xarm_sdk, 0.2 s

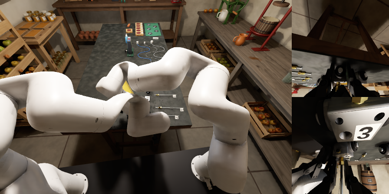R 342 -41 68, -21 -65 -73, 95 -30 -1, 17. L 306 -53 30, 48 13 -87, -26 96 0, 26. Camera -27 -10 661, 63 -8 -77, -13 -99 0
right.set_servo_cartesian([341.8, -41.3, 68.2, -179.6, 42.8, 72.8])
right.set_gripper_position(163)
left.set_servo_cartesian([305.5, -53.0, 29.6, 179.9, 30.1, -164.7])
left.set_gripper_position(253)

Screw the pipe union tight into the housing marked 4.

right.set_servo_cartesian([345.8, -43.5, 68.5, -179.6, 42.8, 55.7])
right.set_gripper_position(3)
left.set_servo_cartesian([305.7, -53.0, 29.3, 179.9, 30.0, -164.7])
left.set_gripper_position(0)
